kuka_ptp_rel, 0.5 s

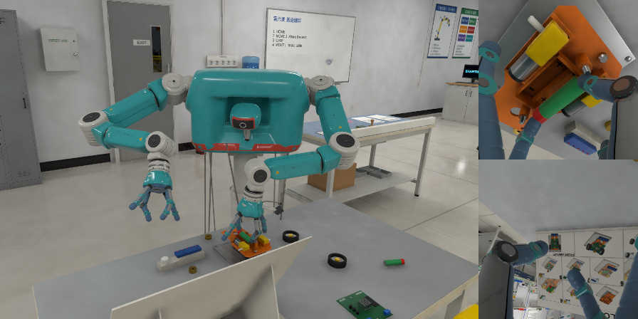R joints 41 58 -54 118 32 -72 7, 501 -265 1049, 62 2 -78, 37 87 32, 32, tips 0 -23 123, 96 0 109, 0 23 123, -92 0 112. L joints 59 16 -76 85 63 -76 -68, 385 -9 932, -1 -13 -99, 84 54 -8, 57, tips 0 34 122, 75 0 122, 0 -36 122, -83 0 119. Torso joints 621. Base. Camera 1396 -61 1498, -95 2 -30, 2 100 2

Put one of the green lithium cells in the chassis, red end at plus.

R: GRIP(32.9)
L: PTP_REL {A1 0.19, A2 -0.90, A3 -1.74, A4 0.42, A5 -3.26, A6 -0.27, A7 2.40}
L: GRIP(42.2)
